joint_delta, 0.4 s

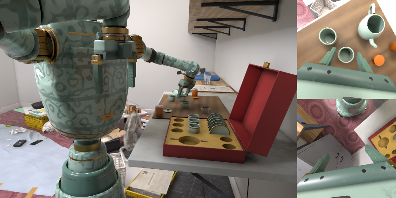R joints 110 43 -82 124 -116 122 -139, 384 -156 261, 0 0 -100, 0 100 0, 110. L joints 114 120 -118 88 102 -112 -7, 102 711 51, -39 12 -91, 28 96 1, 64. Torso joints 289. Base. Camera 823 -562 362, -61 76 -23, 78 63 1

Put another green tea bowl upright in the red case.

R501500501500500502500500 L504497488494493514495464 T499 B500500500
